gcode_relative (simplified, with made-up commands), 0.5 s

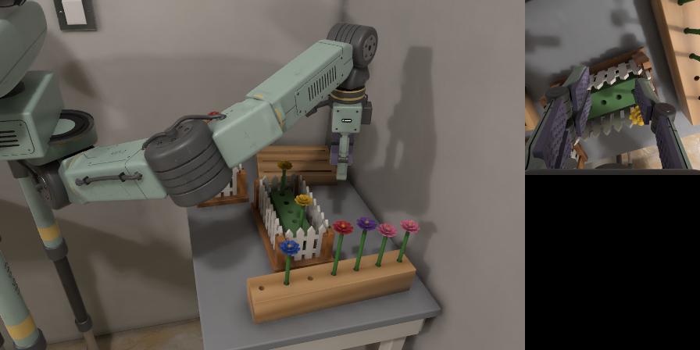R 766 -72 227, 7 -2 -100, -36 -93 -1, 45. Camera 432 -716 662, 21 81 -55, 97 -23 3

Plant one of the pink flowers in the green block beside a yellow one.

G91 G1 X67.1 Y-97.7 Z3.9 A-1.8 B-3.3 C-5.4 S45.0
